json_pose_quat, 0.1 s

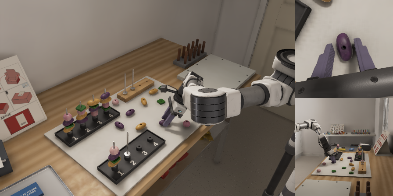R 645 50 857, 36 22 -91, 53 -85 0, 35. Base. Camera 304 924 1643, 36 -73 -58, -88 -47 5
{"arm": {"position": [0.645, 0.050, 0.857], "rotation": [0.058, -0.939, -0.267, -0.209], "gripper": 0.035}, "base": [0.000, 0.000, 0.000]}

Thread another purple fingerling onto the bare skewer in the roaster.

{"arm": {"position": [0.645, 0.050, 0.850], "rotation": [0.057, -0.939, -0.267, -0.210], "gripper": 0.032}}
